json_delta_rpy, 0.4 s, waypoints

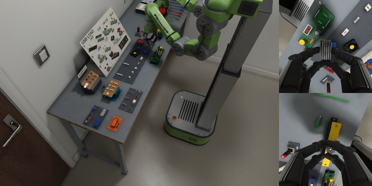R 468 -287 985, 0 0 -100, -97 -22 0, 0, tips 18 -7 146, 18 6 146, -18 6 146, -18 -8 146. L 463 -6 967, 1 0 -100, 80 61 0, 21, tips 18 18 147, 18 -19 146, -18 -4 146, -18 7 146. Base. Camera 75 1136 1997, 22 -54 -81, -93 -38 -1

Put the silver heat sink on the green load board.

{"right": {"position": {"x": -0.1, "y": -0.1, "z": 0.0}, "thumb": {"thumb_x": 0.0, "thumb_y": 2.5, "thumb_z": -1.0}, "index": {"index_x": 0.0, "index_y": -3.0, "index_z": -1.0}, "middle": {"middle_x": 0.0, "middle_y": -3.5, "middle_z": -1.2}, "ring": {"ring_x": 0.0, "ring_y": 3.9, "ring_z": -1.8}}, "left": {"position": {"x": -17.4, "y": 22.6, "z": 0.0}, "rotation": {"roll": 0.3, "pitch": 0.3, "yaw": 17.4}, "grip": 0.05, "thumb": {"thumb_x": 0.0, "thumb_y": -11.0, "thumb_z": -4.0}, "index": {"index_x": 0.0, "index_y": 17.1, "index_z": -6.5}, "middle": {"middle_x": 0.0, "middle_y": 16.1, "middle_z": -8.3}, "ring": {"ring_x": 0.0, "ring_y": -15.2, "ring_z": -7.3}}, "base": {"forward": 0.1, "left": 0.0, "turn_left": 0.0}}
